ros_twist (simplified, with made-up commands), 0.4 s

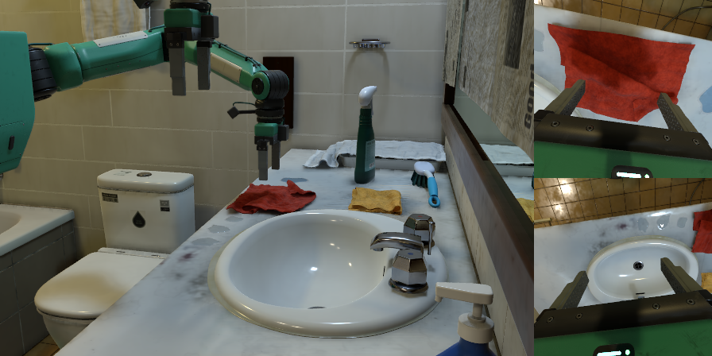R 603 -41 1114, 0 0 -100, 0 100 0, 110. L 653 348 878, 0 -1 -100, 5 100 -1, 110. Camera 920 -889 1181, -21 95 -25, 98 22 0

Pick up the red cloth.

right_twist: {linear: {x: 0.000, y: 0.000, z: 0.000}, angular: {x: 0.00, y: 0.00, z: 0.00}}
right_gripper: {position: 0.110}
left_twist: {linear: {x: 0.011, y: -0.015, z: -0.101}, angular: {x: 0.00, y: 0.00, z: 0.00}}
left_gripper: {position: 0.110}
